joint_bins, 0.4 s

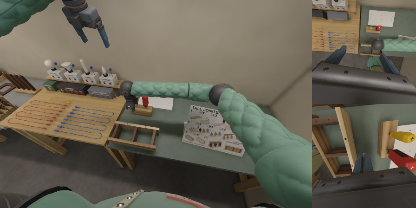R joints 70 9 -91 95 65 -87 -4, 672 206 216, 8 -1 -100, 100 1 8, 6. L joints 92 60 -64 122 -88 106 45, 658 302 673, 26 0 -97, -26 -96 -7, 100. Torso joints 904. Base. Camera 145 11 862, 67 4 -74, 7 -100 0

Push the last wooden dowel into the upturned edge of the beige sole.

116 114 119 128 114 129 145 0 128 127 128 128 128 128 128 231 128 128 128 128
